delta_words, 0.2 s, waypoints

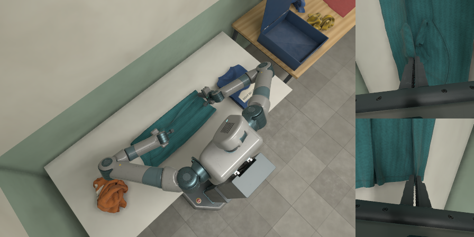R 161 1573 778, -40 80 44, -54 -60 60, 5. L -160 1526 415, -23 94 25, 63 34 -70, 3. Base. Camera 2425, -1 94 35, 100 1 0

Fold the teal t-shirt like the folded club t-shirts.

R right 7 down 16 near 8 tipaway 3 tipleft 3 open 1 L right 16 down 33 near 18 tipaway 2 tipleft 2 close 3 B500500500
